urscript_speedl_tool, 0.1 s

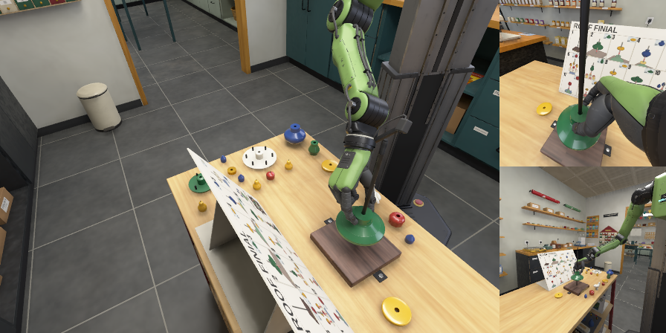R 201 503 381, 28 87 -41, -83 1 -56, 22, tips 16 21 124, 16 70 126, 6 45 63, -10 43 56. Camera 1403, -5 67 74, 100 8 0

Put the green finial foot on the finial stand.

speedl(in_tool([-0.080, 0.001, 0.130, 0.04, -0.01, -0.09]), a=5)
rq_move(237)
set_thumb([0.000, 0.000, 0.000])
set_index([0.000, 0.000, 0.000])
set_middle([0.000, 0.000, 0.000])
set_ring([0.000, 0.000, 0.000])
